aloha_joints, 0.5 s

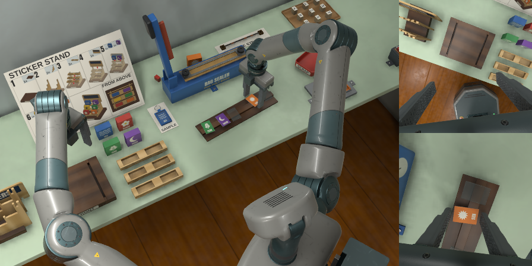R joints -33 123 -11 96 -56 44 103, 474 -638 27, 0 0 -100, -97 25 0, 62. L joints 111 8 -91 57 -73 103 -129, 707 33 316, 0 0 -100, 0 -100 0, 128. Torso joints 627. Base. Camera -68 513 1692, 31 -46 -83, -83 -55 -1
[1.938, 0.140, -1.593, 0.994, -1.280, 1.790, -2.259, 1.00, -0.577, 2.152, -0.194, 1.672, -0.984, 0.774, 1.793, 0.49, 0.627, 0.000, 0.000, 0.000]

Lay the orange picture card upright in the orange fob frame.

[1.937, 0.140, -1.593, 0.993, -1.280, 1.790, -2.259, 1.00, -0.579, 2.150, -0.191, 1.669, -0.981, 0.778, 1.790, 0.43, 0.627, 0.000, 0.000, 0.000]
